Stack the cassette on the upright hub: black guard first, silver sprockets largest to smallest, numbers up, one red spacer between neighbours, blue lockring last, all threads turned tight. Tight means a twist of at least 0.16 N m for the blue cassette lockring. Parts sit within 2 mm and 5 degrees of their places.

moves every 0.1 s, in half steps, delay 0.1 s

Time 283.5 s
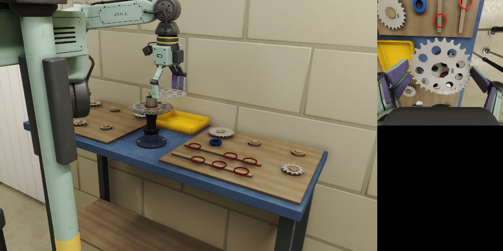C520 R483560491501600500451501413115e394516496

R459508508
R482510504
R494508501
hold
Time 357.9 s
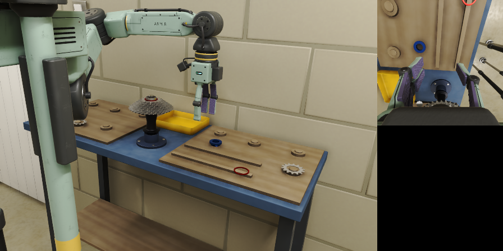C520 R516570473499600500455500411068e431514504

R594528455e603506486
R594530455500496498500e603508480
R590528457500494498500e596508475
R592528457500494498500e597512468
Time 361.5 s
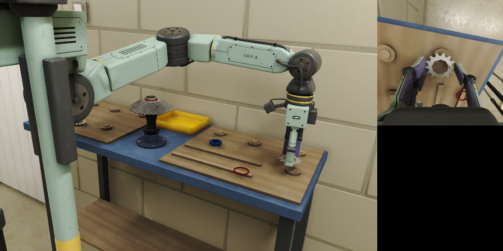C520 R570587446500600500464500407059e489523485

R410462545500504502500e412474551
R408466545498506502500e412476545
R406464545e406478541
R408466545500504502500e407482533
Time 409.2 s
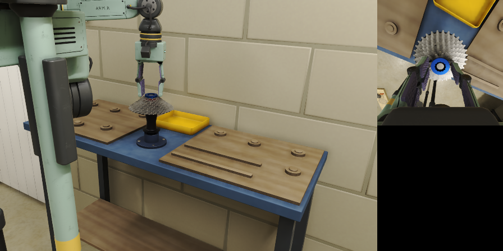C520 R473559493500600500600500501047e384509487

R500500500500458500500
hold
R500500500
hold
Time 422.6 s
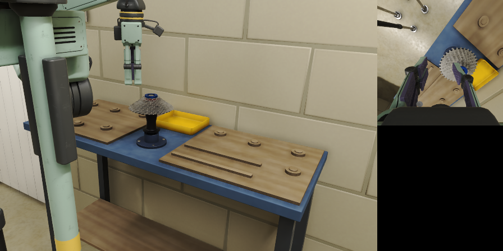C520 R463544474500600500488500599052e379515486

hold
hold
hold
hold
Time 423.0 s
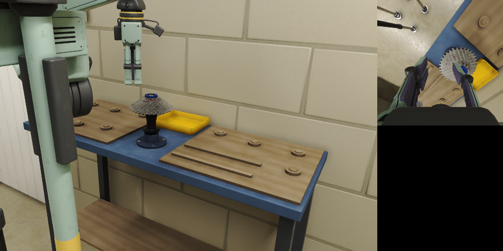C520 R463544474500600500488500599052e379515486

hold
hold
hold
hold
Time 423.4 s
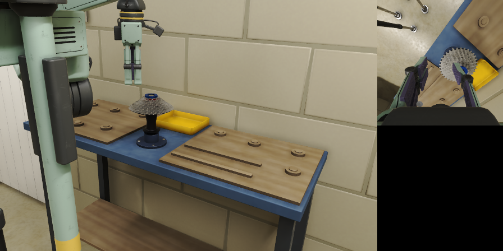C520 R463544474500600500488500599052e379515486

done
